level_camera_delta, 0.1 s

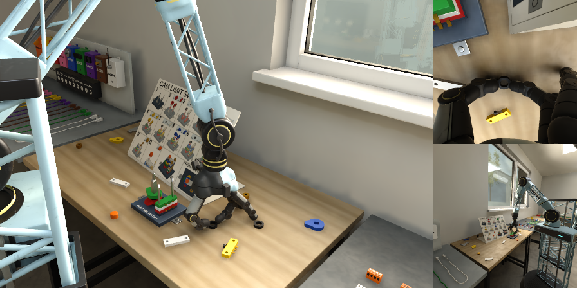R 11 628 825, 0 100 0, 85 0 52, 18, tips 0 -23 158, 30 113 166, 0 18 160, -30 113 166. Camera 636, 1 43 90, 100 -3 0

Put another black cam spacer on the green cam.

R499493499500500500485t500503499i500493504m500495498r500493505
